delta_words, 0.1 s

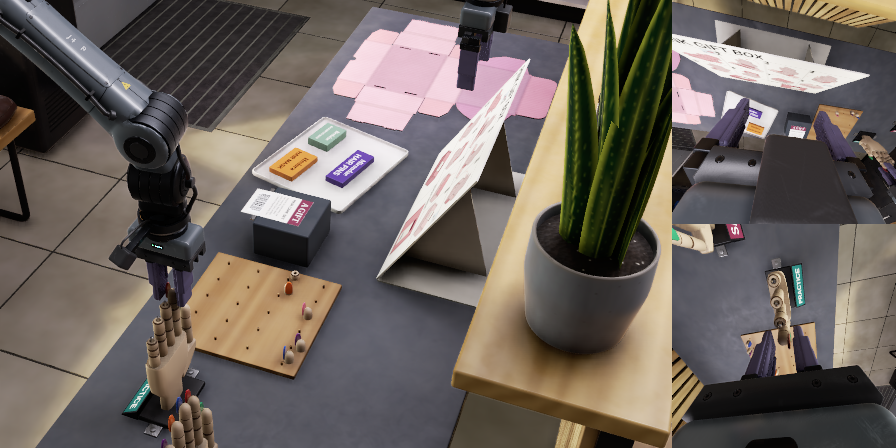R -209 956 1008, 0 100 1, -94 0 35, 27. L 253 786 1385, 0 100 0, -35 0 -94, 94. Base. Camera 1163, 2 63 77, 100 -3 0

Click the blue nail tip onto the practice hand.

R up 12 L right 0 B500500500
